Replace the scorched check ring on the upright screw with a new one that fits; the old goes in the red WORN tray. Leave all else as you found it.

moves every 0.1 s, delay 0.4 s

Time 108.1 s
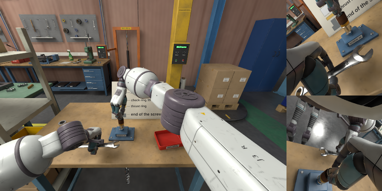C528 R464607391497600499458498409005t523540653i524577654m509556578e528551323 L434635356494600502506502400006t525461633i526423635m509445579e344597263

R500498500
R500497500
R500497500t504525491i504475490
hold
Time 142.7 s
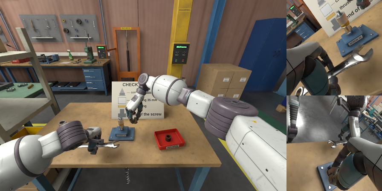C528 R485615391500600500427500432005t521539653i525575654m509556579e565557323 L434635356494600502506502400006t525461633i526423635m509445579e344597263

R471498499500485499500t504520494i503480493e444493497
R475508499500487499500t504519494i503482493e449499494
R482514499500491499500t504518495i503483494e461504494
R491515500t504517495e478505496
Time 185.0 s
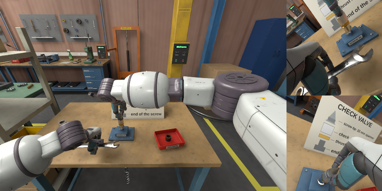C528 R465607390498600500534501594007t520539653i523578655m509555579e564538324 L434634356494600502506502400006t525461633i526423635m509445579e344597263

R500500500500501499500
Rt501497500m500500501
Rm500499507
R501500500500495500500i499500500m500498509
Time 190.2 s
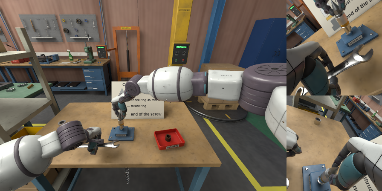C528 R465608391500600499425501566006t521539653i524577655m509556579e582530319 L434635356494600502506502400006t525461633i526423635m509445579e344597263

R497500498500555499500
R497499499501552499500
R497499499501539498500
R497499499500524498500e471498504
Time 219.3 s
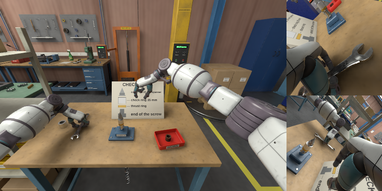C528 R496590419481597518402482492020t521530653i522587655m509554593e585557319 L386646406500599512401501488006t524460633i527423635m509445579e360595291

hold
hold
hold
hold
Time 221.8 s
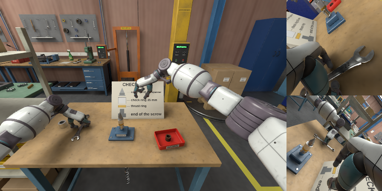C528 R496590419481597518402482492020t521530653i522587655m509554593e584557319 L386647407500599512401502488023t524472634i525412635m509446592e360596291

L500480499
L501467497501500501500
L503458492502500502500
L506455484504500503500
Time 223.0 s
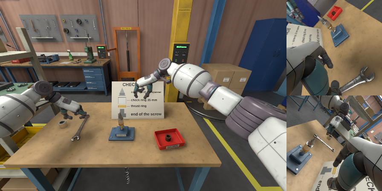C528 R496590419481597518402482492020t521530653i522587655m509554593e585556319 L389617397492597523401495487023t524473634i525412635m509446592e347586280

hold
hold
hold
hold
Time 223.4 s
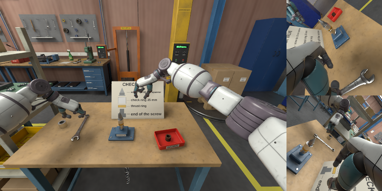C528 R496590419481597518402482492020t521530653i522587655m509554593e585556319 L390614394491597525401495487023t524473634i525412635m509446592e344583277

hold
hold
hold
hold
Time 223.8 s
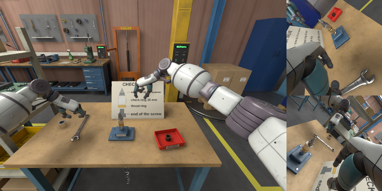C528 R496590419481597518402482492020t521530653i522587655m509554593e584556319 L390614395492597524401495487023t524473634i525412635m509446592e344583277

hold
hold
hold
hold
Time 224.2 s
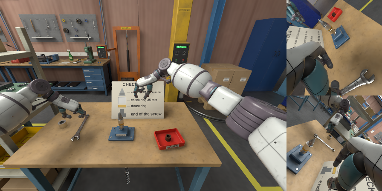C528 R496590419481597518402482492020t521530653i522587655m509554593e585556319 L390614395492597525401495487023t524473634i525412635m509446592e345583277

hold
hold
hold
hold
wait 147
done
